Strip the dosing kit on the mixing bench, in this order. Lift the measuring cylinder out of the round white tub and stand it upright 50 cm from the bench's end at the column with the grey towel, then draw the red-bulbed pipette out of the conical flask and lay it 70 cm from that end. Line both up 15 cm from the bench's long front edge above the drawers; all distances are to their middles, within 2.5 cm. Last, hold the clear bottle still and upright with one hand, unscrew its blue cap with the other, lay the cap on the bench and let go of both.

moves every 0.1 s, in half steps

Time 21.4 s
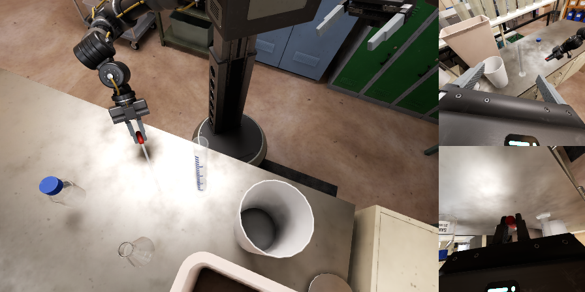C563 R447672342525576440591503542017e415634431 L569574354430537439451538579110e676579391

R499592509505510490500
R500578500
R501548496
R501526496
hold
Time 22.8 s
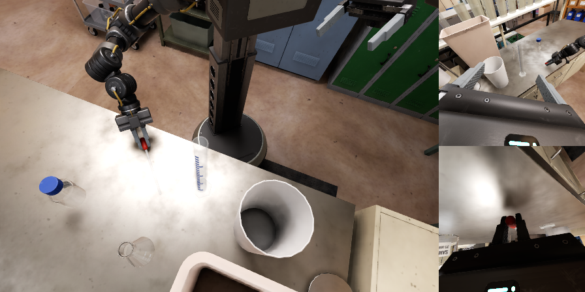C563 R447684343525576440592501540017e425644436 L569574353430537439451538579110e676579391

R503518495
R503520495
R501518496
R501518496
R501518496
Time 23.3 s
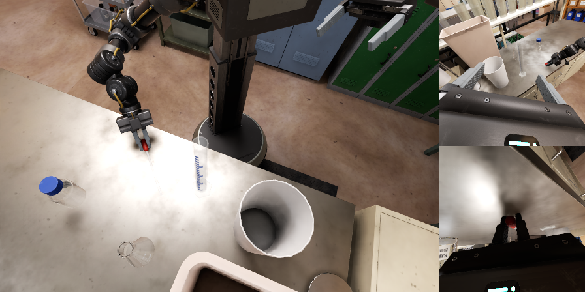C563 R447687343526576440592501540017e427645437 L569574353430537439451538579110e676579391

R501502496501500502500 L497498490
R501502496502500499500
L494498489
hold
hold
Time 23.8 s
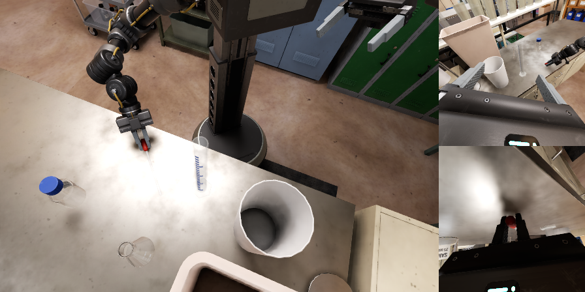C563 R447686343525576440592501540017e426645437 L569574353430537439452538579110e676579391

hold
R503506497500500500540
R503506495501500497540
R503506495501500497540
R501506496501500497540
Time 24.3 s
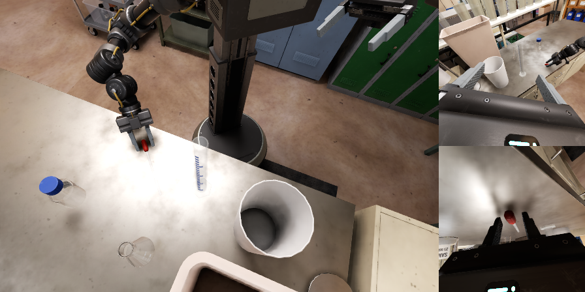C563 R447686343526576440592500540050e426645437 L569574353430537439451538579110e676579391

R501508496500500500540
R501508496500500500539
hold
hold
hold
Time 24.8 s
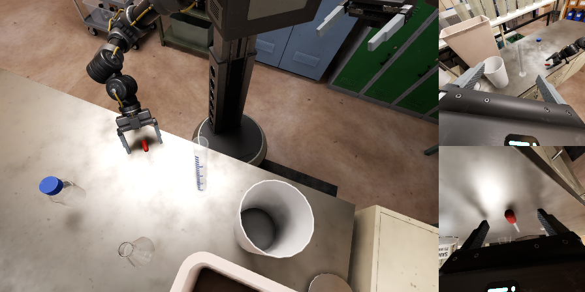C563 R447686343525576440592501540104e426645437 L569574353430537439451538579110e676579391

R503506495
R503502497
R500482500
R499454504
R496420506500498500500
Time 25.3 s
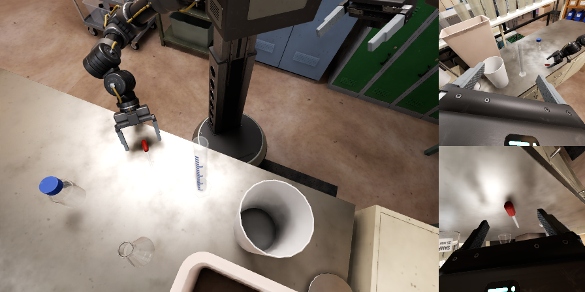C563 R446680344525576440592501540104e423642437 L569574353430537439451538579110e676579391

R492404507497494505500
R479420492488480523500
R468454479477464541500
R457478465471456553500
R455490464470454558500
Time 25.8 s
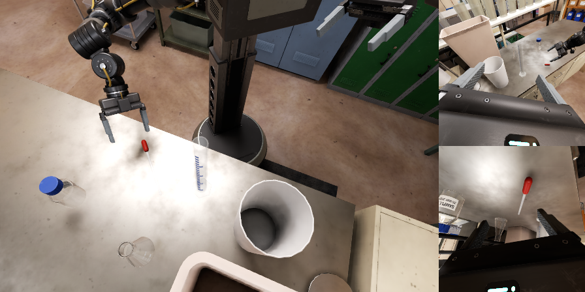C563 R439664342518573434575533557104e415630436 L569574353430537439451538579110e676579391

R455494464471456560500
R457494463471456560500
R455496466472458562500
R457498463472458564500
R457502465475460567500
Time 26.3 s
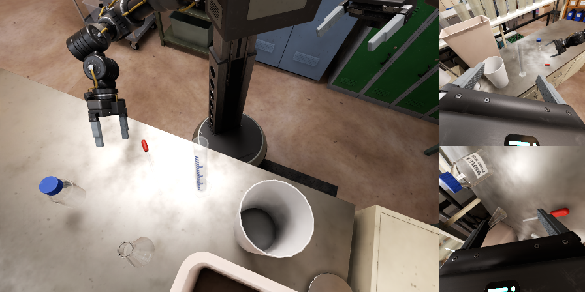C563 R428661334509563422523574563104e421638438 L569574353430537439451538579110e676579391

R455504464476462569500e551530555
R455506464478464570500e552530551
R453510465479466572500
R455512464481468573500
R455514466484470574500
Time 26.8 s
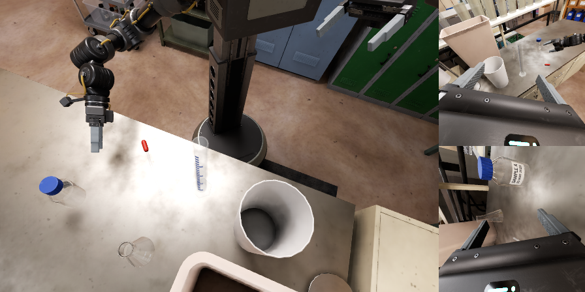C563 R418662328500552415465580549104e429648437 L569574353430537439451538579110e676579391

R454516467487474576500
R454520467487476578500
R453522465490478579500
R455522466490478579500
R455522466491480576500
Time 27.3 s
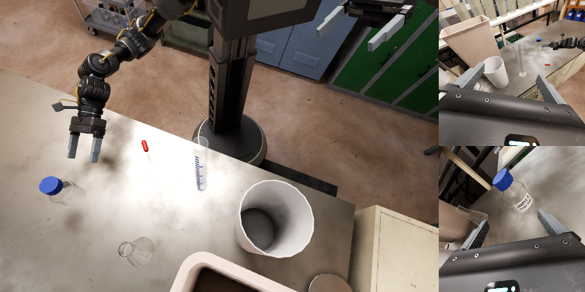C563 R406665320488538408412538527104e436654435 L569574353430537439451538579110e676579391

R456524468490482575500
R462522472493486563500e513500527
R472518479495490550500
R485512486497494528500
hold
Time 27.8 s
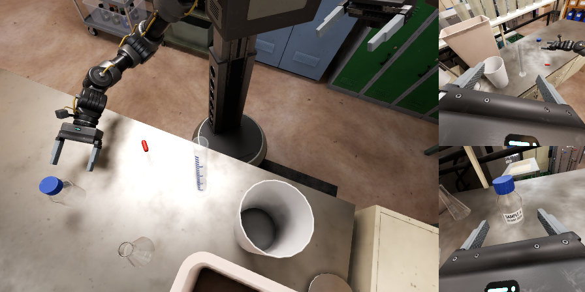C563 R399668315483528405401500517104e438657432 L569574353430537439451538579110e676579391

hold
hold
hold
R498516475
R494526454
R492534435
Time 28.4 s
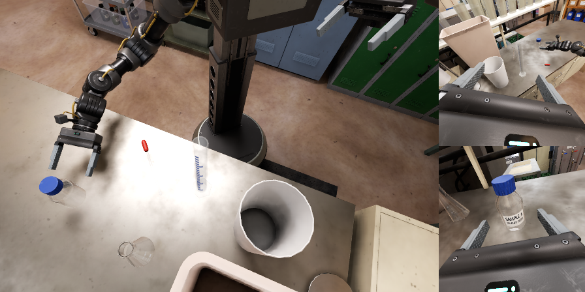C563 R399670310483527405401500517104e438658428 L569574353430537439451538579110e676579391

R491536432
R493536431
R491534433
R496532440
R495526451e494498494
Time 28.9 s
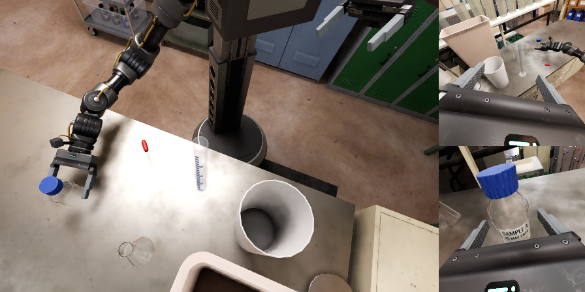C563 R397676295484527405401500517104e437659413 L569574353430537439451538579110e676579391

R498518469
hold
hold
R499506498
hold
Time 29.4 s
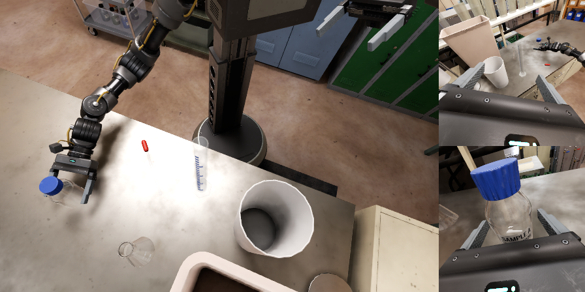C563 R397677293483527405401500517104e437660409 L569574353430537439451538579110e676579391

R499506496500500500460 L498498492496504495466
R498506494500500500460 L498498492
R499506496500500500460
R499508496500500500460
R501508497500500500460
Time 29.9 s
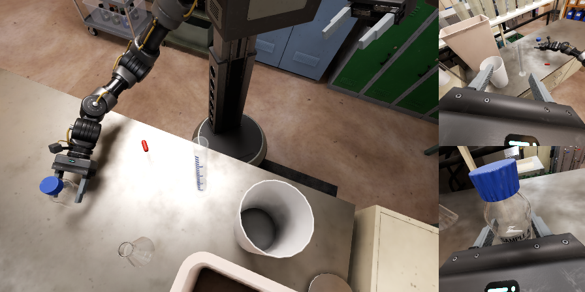C563 R396677293484527405401500517068e437660409 L569574353430538439452538579076e676579391

R501508497502500499490
R501492497502500499490
R501464497500500500490
R518436503498494501500
R551426515499486498500e473474574
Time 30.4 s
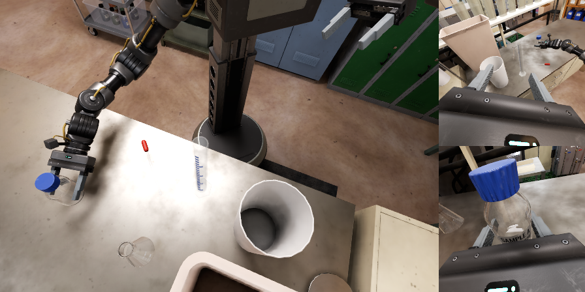C563 R399669294486528405401500515068e435658411 L569574353430538439452538579076e676579391

R584434527499476498500e479474586 L501496496
R610456536500468500500
R622478539498464501500
R627488541500462500500
R627490541499462498500
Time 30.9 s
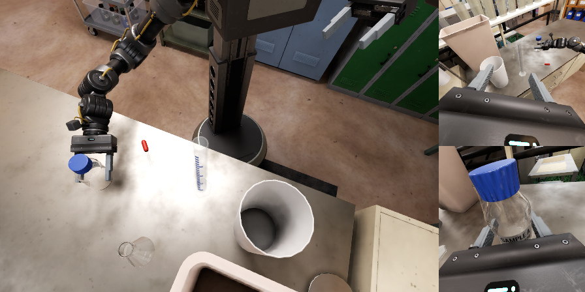C563 R425659304511528405401499489068e432655422 L569574353430538439452538579076e676579391

R627490541499462498500e500478586
R627494543499462498500e503482581 L499502496496504493500
R627496543499462498500 L499512498495508485500
R629496543499462498500 L500526500496512474500
R629498543499462498500 L500536500495516466500
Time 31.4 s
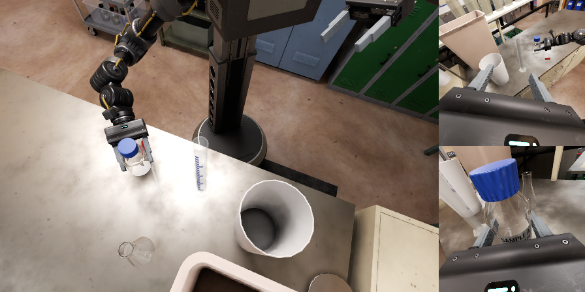C563 R456656315539528412409499459068e432654428 L569578354432544442459542581076e675577391

R629500541499462498500 L498546501496518461500
R629502543499462498500 L499550503499522456500e468384493
R629504541499462498500 L499554503500522454500e467374494
R627504541501464497500 L501554502500524454500e458376493
R627506543501464497500 L499556503500524456500e451382493
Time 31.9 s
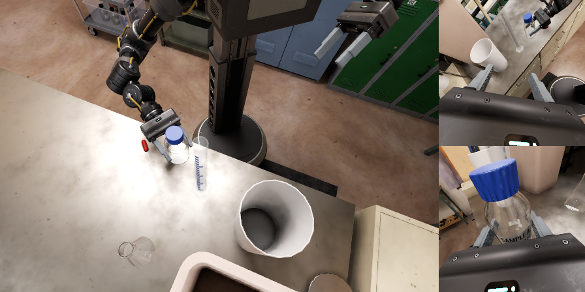C563 R486656326563528428425499434068e433654427 L570591356443566452488551585076e672567389

R627508541499464498500 L501554502503526457500e446390490
R627512541499464498500 L501556502504528459500e443396491
R626512539501464497500 L500556500506528460500e438400490
R627514541501464497500 L500558500507528462500e431410487
R627514541501466497500 L500556500509530463500e427420483
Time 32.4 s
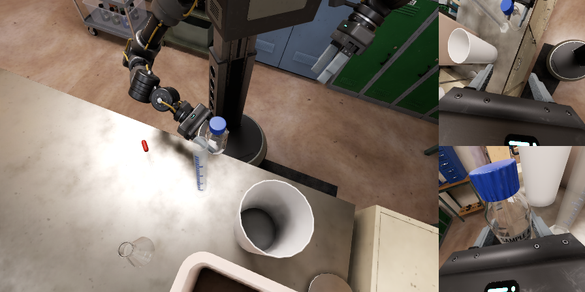C563 R513658336580529448445499416068e437659418 L571604358457583464520547586076e663555386

R624516540501466497500 L497556499510530465500e424420485
R626518539501466497500 L497556497512532465500e417424485
R624520538499466498500 L497556497512532467500e414436481
R621522537499468498500 L497556497515532468500e413440484
R619524535501468497500 L498556494516532470500e410438487
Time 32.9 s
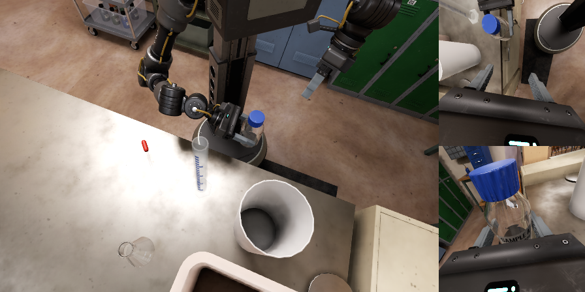C563 R546661347592528474473499404068e451668405 L572620358478596484556526579076e650549381

R621526537501468497500e559526494 L498558494517532469500
R621528537502468499500e565524492 L496554495516530472500
R620528535500468500500 L496548493515528476500
R604526530500472500500 L495538491513522481500
R583522524500478500500 L498530492510516486500e441466500
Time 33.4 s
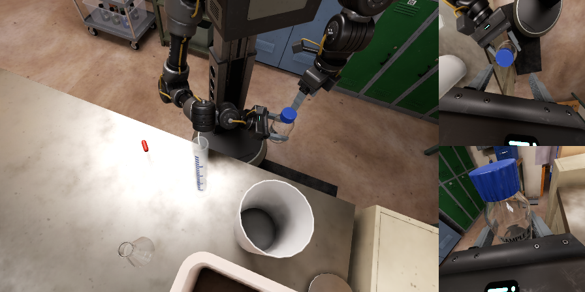C563 R573667356596528498498500400068e471673394 L572631358497600498576504565076e633548375

R555516514502486499500 L496520495506510492500e458462507
R527508504 L494508496503506497500
L492504496502502499500
hold
hold
